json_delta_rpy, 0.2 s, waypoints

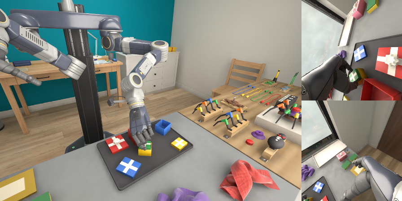R 582 -88 272, 24 62 -75, 72 -63 -29, 96, tips 15 -12 123, 21 106 124, 4 106 125, -13 107 122, -28 104 102. L 627 261 52, 13 35 -93, -94 34 0, 17, tips 15 -24 125, 15 -68 126, 6 -44 66, -10 -41 60, -21 -40 54. Base. Camera 1029 140 451, -84 29 -45, 31 95 4

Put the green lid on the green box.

{"left": {"position": {"x": 1.4, "y": -0.1, "z": -2.0}, "grip": 0.02, "thumb": {"thumb_x": 0.8, "thumb_y": -8.0, "thumb_z": -1.4}, "index": {"index_x": 1.6, "index_y": 6.6, "index_z": -1.0}, "middle": {"middle_x": -0.1, "middle_y": 0.0, "middle_z": -0.1}, "ring": {"ring_x": -0.1, "ring_y": 0.4, "ring_z": 0.4}, "little": {"little_x": 1.0, "little_y": 0.8, "little_z": 0.6}}, "base": {"forward": -0.2, "left": 0.0, "turn_left": 0.0}}
